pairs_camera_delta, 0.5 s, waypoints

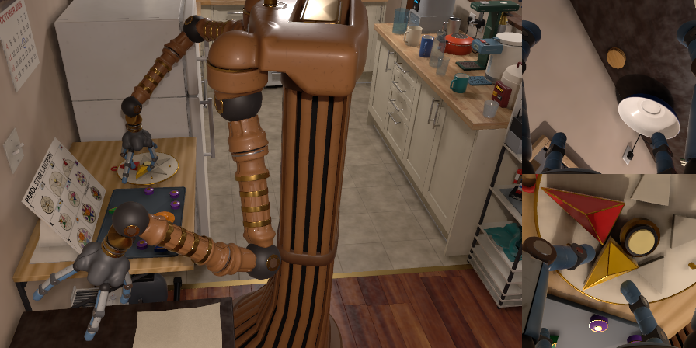R -519 -34 2147, 0 84 54, 97 14 -21, 54, tips 0 -37 179, 146 0 157, 0 37 179, -145 0 158. L -448 310 1256, -53 73 43, 76 20 61, 195, tips 0 110 179, 110 0 179, 0 -110 179, -110 0 179. Base. Camera 1192, 0 -84 -55

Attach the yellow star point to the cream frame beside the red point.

R: position x=+0 y=+9 z=+5 rotation rx=+0.1 ry=-0.1 rz=+0.2 grip=+1 thumb thumb_x=+0 thumb_y=+0 thumb_z=+0 index index_x=+0 index_y=+0 index_z=+0 middle middle_x=+0 middle_y=+0 middle_z=+0 ring ring_x=+0 ring_y=+0 ring_z=+0 | L: position x=+0 y=+0 z=+0 ring ring_x=+0 ring_y=+0 ring_z=+0 | base forward=+0 left=+0 turn_left=+0.0
